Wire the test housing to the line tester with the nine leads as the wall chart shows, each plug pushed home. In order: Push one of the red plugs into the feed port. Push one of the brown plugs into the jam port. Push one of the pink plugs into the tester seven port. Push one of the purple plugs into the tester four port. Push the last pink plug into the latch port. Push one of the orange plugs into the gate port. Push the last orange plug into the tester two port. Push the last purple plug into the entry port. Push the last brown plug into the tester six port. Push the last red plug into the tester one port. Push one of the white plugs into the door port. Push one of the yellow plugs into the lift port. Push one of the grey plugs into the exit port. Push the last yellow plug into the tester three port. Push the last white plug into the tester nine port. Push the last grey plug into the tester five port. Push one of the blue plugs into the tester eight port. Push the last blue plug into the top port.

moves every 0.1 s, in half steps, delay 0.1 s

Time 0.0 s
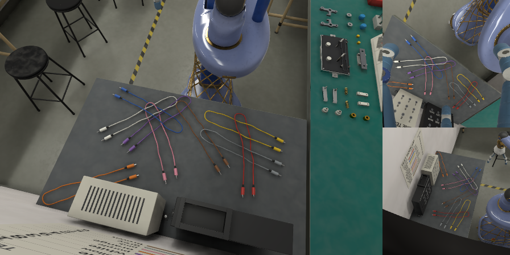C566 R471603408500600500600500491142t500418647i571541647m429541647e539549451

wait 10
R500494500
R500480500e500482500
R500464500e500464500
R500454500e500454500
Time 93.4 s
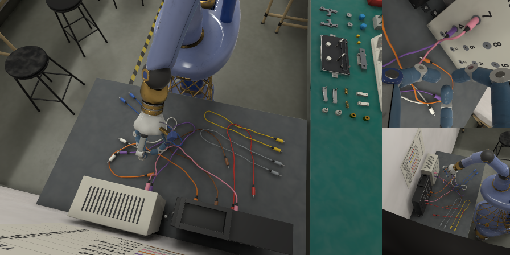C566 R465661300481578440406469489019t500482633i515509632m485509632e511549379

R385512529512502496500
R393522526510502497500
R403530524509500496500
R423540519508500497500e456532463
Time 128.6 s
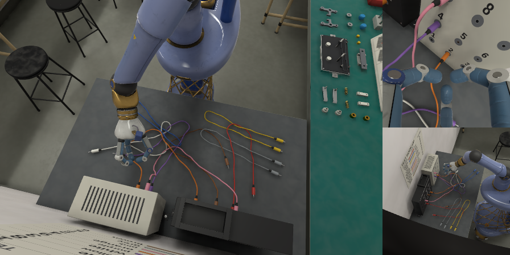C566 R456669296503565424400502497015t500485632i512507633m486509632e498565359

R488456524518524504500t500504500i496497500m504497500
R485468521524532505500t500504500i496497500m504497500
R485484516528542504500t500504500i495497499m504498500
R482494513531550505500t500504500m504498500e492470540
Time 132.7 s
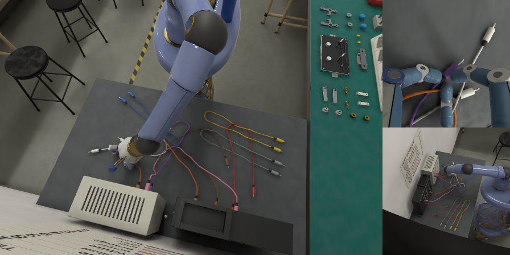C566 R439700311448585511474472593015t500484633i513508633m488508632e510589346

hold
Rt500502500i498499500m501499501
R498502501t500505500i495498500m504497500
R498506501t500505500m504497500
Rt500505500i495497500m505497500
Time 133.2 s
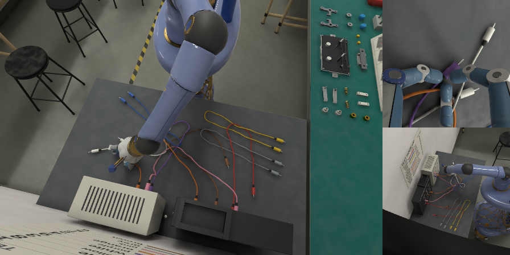C566 R439700311448585511474472593010t500487633i511507633m490506633e510589346

R500506500t500499500i500499500m505497500
Rt500499499i500499500m505497500
Rt500502498i498498498m502499498
R500500500t500505498i495497497m503498496
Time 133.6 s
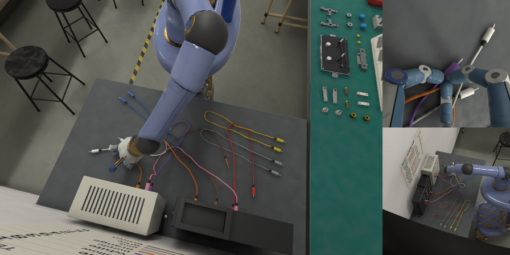C566 R439700311448585511474472593007t500487633i512507633m493504634e510589346

R499494498t500506498i494497497m504497496
R500486500t500506497i494497497m505497495
R498480501497500500500
R500486500m505495495
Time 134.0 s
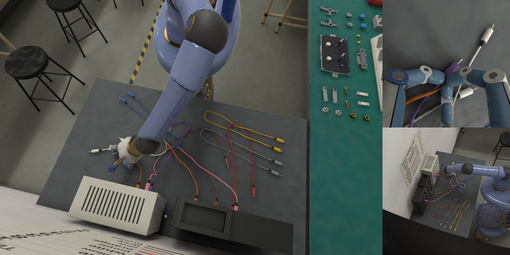C566 R439698311448585511474472593003t500489633i507504630m493506633e510588347

hold
hold
hold
hold
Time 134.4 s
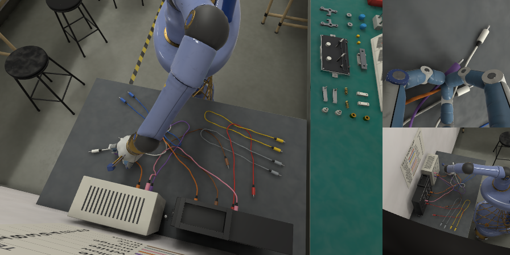C566 R439697310448585510474473593002t500490633i507504630m493506633e510587347

hold
hold
hold
R498496501
R500482500t500507496i495497497m509494493
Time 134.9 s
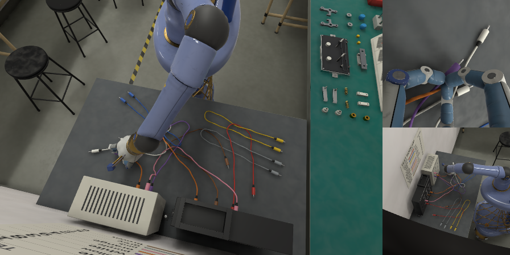C566 R439697311448585510474473593002t500490633i507504630m493506633e510587347

R500466500t500510494i491495494m513491489
R500450500t500510493m513491488
R500438500t500510493i491495494m514490488
R500434500
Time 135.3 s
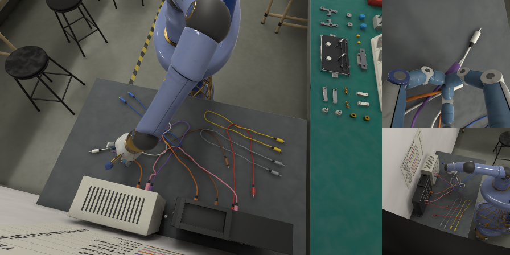C566 R439690311448585510474474593001t500491633i506503630m493506633e511582350

R500434500t500511492i490495492m515489486
R503434498501498502500i491495493m514490487
R509436496501496502500
R522446493500492500500t500512491i489494491m516489485
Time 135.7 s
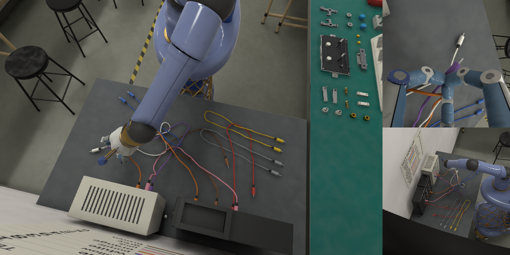C566 R439676310448585509473474593001t500491633i505503630m493506634e512573355

R537456490500486500500t500513490i487493489m517488483
R554464486501478502500t500514489i486492488m519487481
R571472483501472502500e532472534
R588480478501466502500t500511492i490495492m515489486e536474536
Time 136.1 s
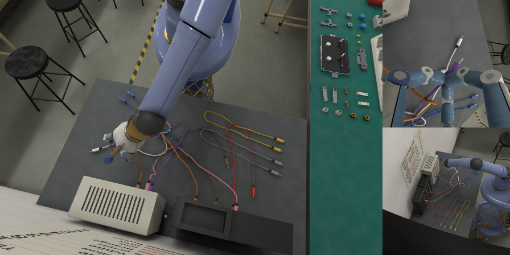C566 R447666308447585503464474589000t500491633i505503630m493506634e516566361

R597488474501462502500i491495493m514489487e539480536
R602492473500460503500
R602492473498460501500
R603494475500460500500
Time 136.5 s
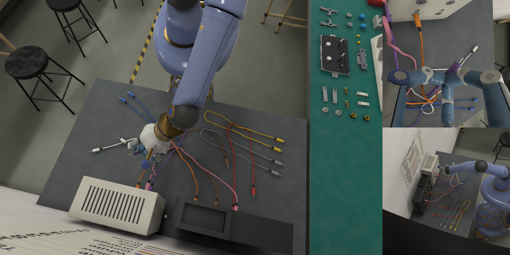C566 R467663302447584489441473576000t500491633i505502630m493506634e525561369

R602494473500458500500i490495492m515489486
R602492473498458501500t500513490i488494490m517488484
R602492473498458501500t500514489i487493488m518487482
R602492473500460500500i486492488m519487481
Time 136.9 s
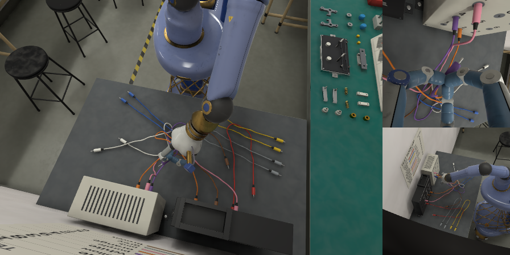C566 R489661296452583473421472555000t500491633i505503630m493506634e532559376

R602492473500460500500t500513490i487493489m517487483
R602492473498458501500t500515489i486492488m519486481
R600492474498458501500e504496509
R600492474499458498500
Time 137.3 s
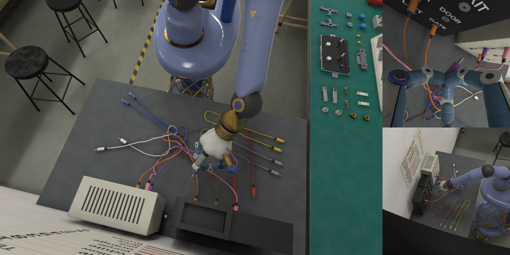C566 R511659289461583459408471528000t500491633i505502630m493506634e536559380

R598490471499460498500
R592492470497462500500
R582496467497464500500
R555504460499474498500
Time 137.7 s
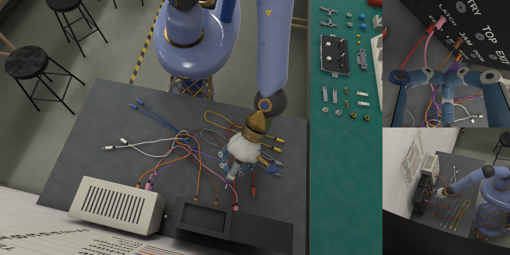C566 R533658282475582449404471500000t500491633i505503630m494506634e536559379

R523512454499486498500
R501514454499494498500
R491514464t500513490i487493489m518487483
R491508481t500512491i489494491m516488485
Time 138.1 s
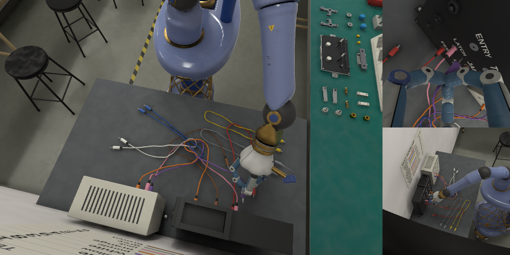C566 R540660273482582446405471488000t500491633i505503630m494506634e536564373

R498502494t500511492i490495492m515489486
hold
hold
hold
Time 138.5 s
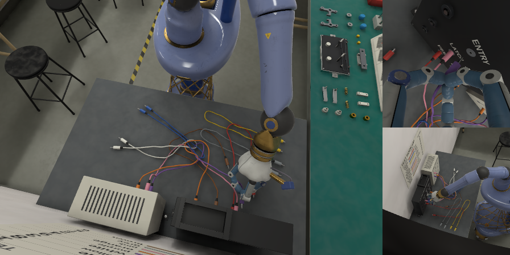C566 R539661270482582445405471488000t500491633i505503630m494506634e535566371

hold
hold
hold
R499496491502510499500
R497494482503520500500
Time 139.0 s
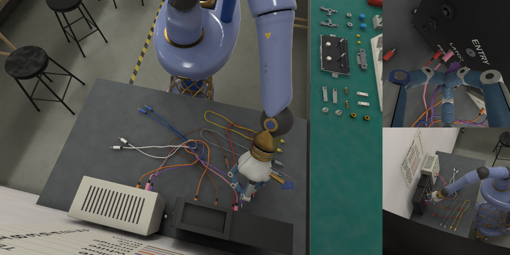C566 R539661270482582446405471489000t500491633i505503630m494506634e535566371

R497496482
R498498487500506500500
R497500492
R497500492
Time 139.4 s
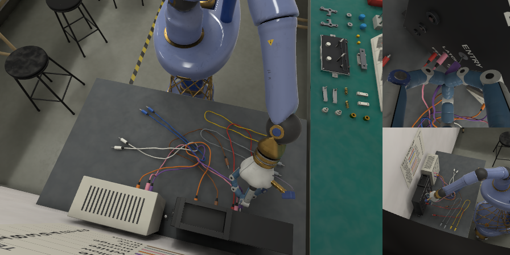C566 R538660267477582448404471497000t500491633i505503630m494506634e536569368

R499498491
R500498493
hold
Rt500512491i488494491m516488485
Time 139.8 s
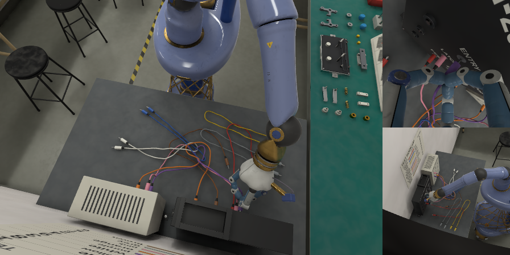C566 R538660265477582448404471497000t500491633i505503630m494506634e535570367

Rt500514490i487493489m518487483
Rt500515488i485492487m519486480
hold
hold
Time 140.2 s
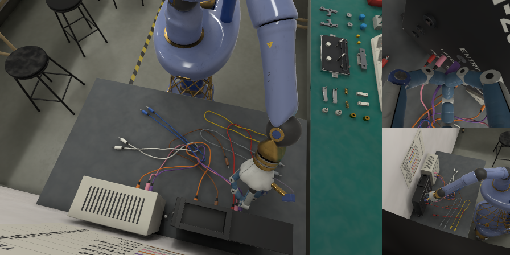C566 R538660265477582448404471497000t500491633i505503630m494507634e535570367

hold
R499500498486494505500
R497500500475490510500
R497500500471488511500
R498500497473488510500
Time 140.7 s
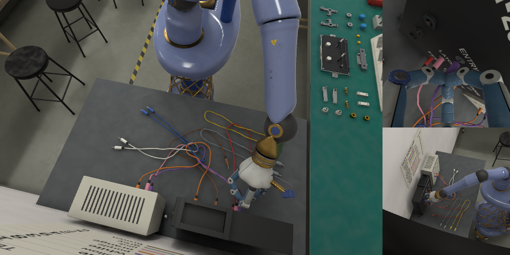C566 R538660265476575438406466496000t500491633i505503630m493506634e544571373

R498498494482492506500t500512491i489494491m516488485
R499496488i488494490m517488484
R495498484t500514489i487493488m518487482
R496500481t500515488i485492487m520486480
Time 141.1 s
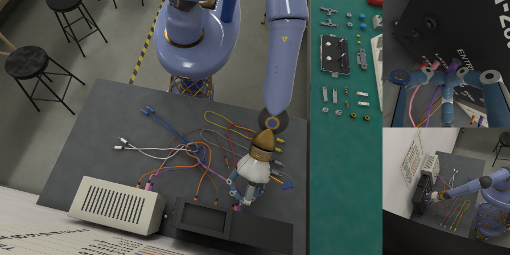C566 R538659264477567429407463495000t500491633i505502630m493506634e549573376

R495500484
hold
hold
hold
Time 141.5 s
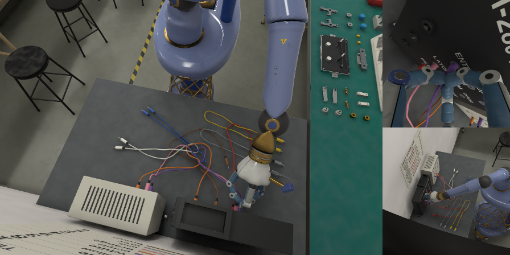C566 R538659263477567429407463495000t500491633i505502630m493506634e548574375

R498500494i486492487
R500500497t500509492i492496492m513490486
R500500500t500496498i504503499m499498494
R500500500t500488499i513508502m489504498
R501498504t500487501i514509503m487505499
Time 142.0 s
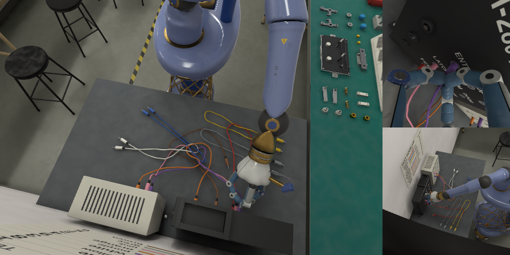C566 R538659263477567429407463495001t500490632i506502630m493506633e549574375

R503494508t500490501m487506501
R503490510t500496500i505503501m494503501
R503484515t500499500m499501501
R507474527m501500500
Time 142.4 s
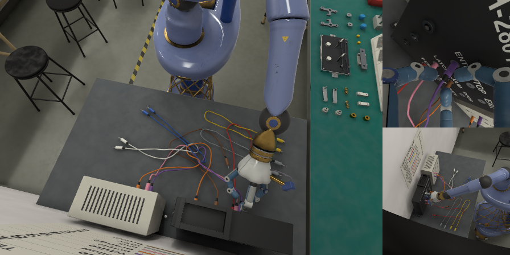C566 R538658264477567429407463495029t500477633i519511633m480511632e549573377

R510468537503500500500t500505500i498499500m502499500
R507476547510496497500t500506500i496498500m505498500
R503490555521492495500
R496508560530488493500t500504500i496498500m504498500
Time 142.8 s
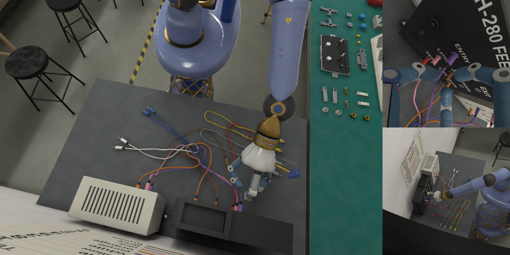C566 R540653272479569431407464492025t500481633i518510633m482511633e547565383

R492522563536484491500t500503500i496497500m504497500
R485540568541478492500t500503500i496497500m504497500
R483554575541474492500t500504500i496497500m504497500
R481564579534472495500t500504500i496498500m505497500
